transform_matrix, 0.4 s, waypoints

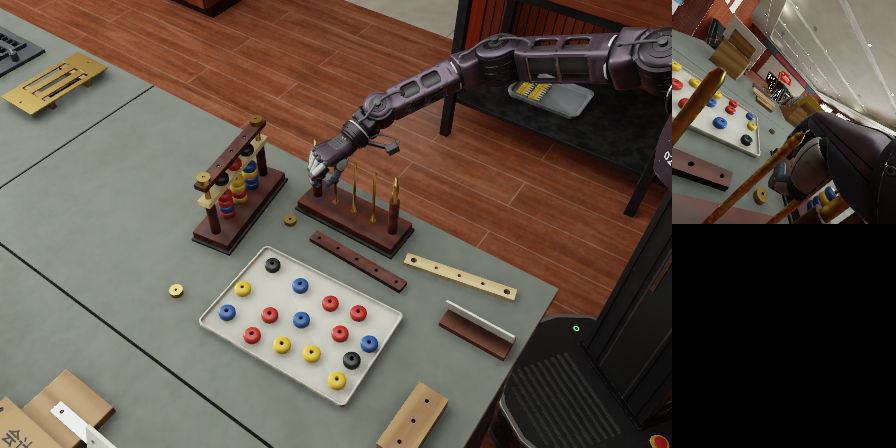R 642 -377 123, 44 15 -89, 84 27 47, 8, tips 15 25 90, 15 54 91, 6 37 62, -8 34 55, -18 33 50. Base. Camera 923 511 1061, -22 -62 -75, -94 34 -1
matrix: -0.309 0.842 0.442 0.642 0.951 0.273 0.146 -0.377 0.002 0.465 -0.885 0.123; gripper: 0.008; thumb: 0.015 0.025 0.090; index: 0.015 0.054 0.091; middle: 0.006 0.037 0.062; ring: -0.008 0.034 0.055; little: -0.018 0.033 0.050
base: 0.000 0.000 0.000

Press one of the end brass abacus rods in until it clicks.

matrix: -0.306 0.842 0.444 0.642 0.952 0.270 0.144 -0.377 0.001 0.467 -0.884 0.109; thumb: 0.015 0.024 0.090; index: 0.015 0.055 0.092; middle: 0.006 0.037 0.061; ring: -0.009 0.034 0.055; little: -0.018 0.033 0.049
